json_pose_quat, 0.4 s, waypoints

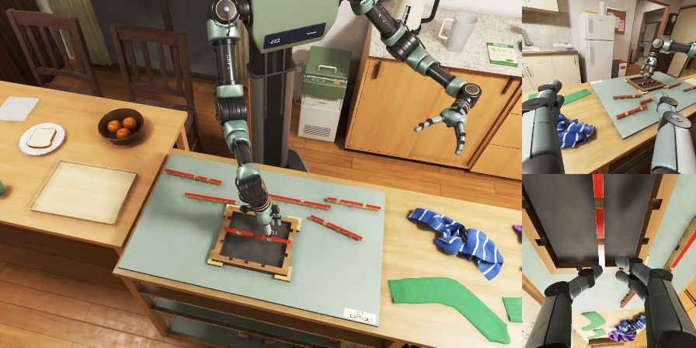R 628 -264 101, 10 28 -95, -88 48 5, 18, tips 0 -18 146, 12 17 147, -12 17 147. L 590 338 286, 52 -85 -12, -85 -52 0, 126, tips 0 75 145, 12 -74 147, -12 -74 147. Base. Camera 1252 -534 1290, -57 20 -80, 33 94 0
{"right": {"position": [0.628, -0.264, 0.101], "rotation": [0.116, -0.502, 0.852, 0.095], "gripper": 0.018, "thumb": [0.000, -0.018, 0.146], "index": [0.012, 0.017, 0.147], "middle": [-0.012, 0.017, 0.147]}, "left": {"position": [0.590, 0.338, 0.286], "rotation": [0.326, 0.652, -0.364, 0.579], "gripper": 0.126, "thumb": [0.000, 0.075, 0.145], "index": [0.012, -0.074, 0.147], "middle": [-0.012, -0.074, 0.147]}, "base": [0.000, 0.000, 0.000]}

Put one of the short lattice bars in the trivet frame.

{"right": {"position": [0.629, -0.256, 0.102], "rotation": [0.118, -0.501, 0.853, 0.086], "thumb": [0.000, -0.017, 0.145]}, "left": {"position": [0.591, 0.347, 0.282], "rotation": [0.329, 0.651, -0.362, 0.581]}, "base": [0.016, 0.099, 0.120]}
